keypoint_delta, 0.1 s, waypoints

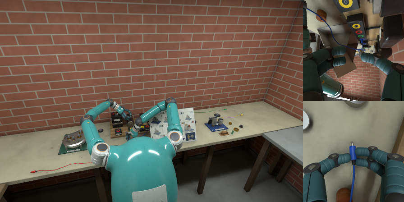R -188 954 1047, -41 91 -1, -56 -24 80, 7, tips 0 -13 129, 12 11 131, -12 10 130. L -182 798 1213, 79 61 -4, 7 -3 100, 26, tips 0 22 129, 12 -21 131, -12 -21 130. Base. Camera 971, 0 46 89, 100 -1 0

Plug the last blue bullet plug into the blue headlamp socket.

R499479500497499505505502495t500503498i500497498m500498499 L499500500501498505501499496t500500500i500501499m500500500 B500500500
